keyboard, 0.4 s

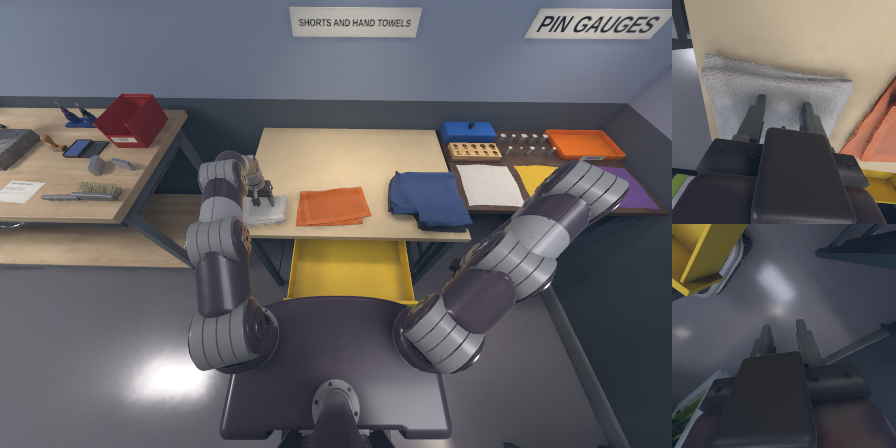R 417 786 252, 0 100 -2, 55 2 83, 35. L -302 763 584, 0 100 6, 100 0 0, 50. Base. Head 0 58. Camera 1592, 0 85 53, 100 0 0

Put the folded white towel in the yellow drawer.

L> s17 q1
